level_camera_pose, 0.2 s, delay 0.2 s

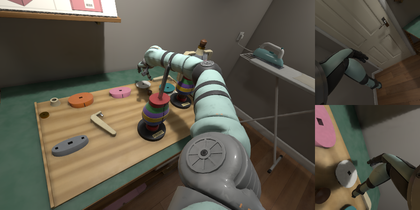R 10 431 740, 28 92 28, -71 0 71, 81, tips 13 -10 103, 18 87 105, 3 89 105. L -462 64 -225, -14 99 11, 77 17 -61, 74, tips 13 4 104, 18 -83 105, 4 -83 106. Base. Head -57 34. Camera 527, 13 65 75, 98 -19 0
R503608435528592528429500571081t500500500i500500500m500500500 L385516194486599511577517439074t500500500i500500500m500500500 B500500500 E500500

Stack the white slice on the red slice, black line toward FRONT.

R503611435529592528429500571081t500501500i500502500
